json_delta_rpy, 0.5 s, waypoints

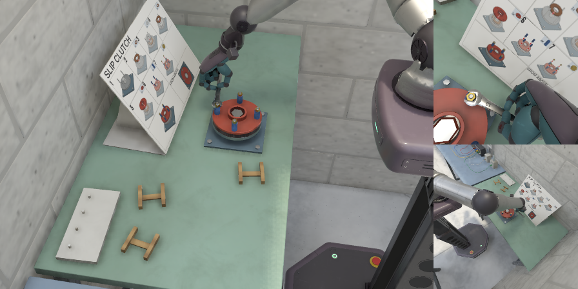R 540 -267 949, -22 4 -97, 97 5 -22, 0, tips 19 40 103, 19 57 108, 7 45 63, -10 43 56, -22 42 51. Base. Camera 360 815 1875, 12 -68 -73, -99 -17 0

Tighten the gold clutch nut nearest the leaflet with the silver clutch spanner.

{"arm": {"position": {"x": -6.5, "y": 0.1, "z": 0.0}, "rotation": {"roll": 0.0, "pitch": 0.2, "yaw": -4.5}, "thumb": {"thumb_x": -0.2, "thumb_y": -0.4, "thumb_z": 0.6}, "index": {"index_x": 0.6, "index_y": -4.2, "index_z": -2.7}, "middle": {"middle_x": 0.0, "middle_y": 0.1, "middle_z": 0.0}, "ring": {"ring_x": -0.5, "ring_y": -0.4, "ring_z": 0.6}, "little": {"little_x": 0.4, "little_y": 0.0, "little_z": -0.1}}, "base": {"forward": 0.0, "left": 0.4, "turn_left": 0.0}}
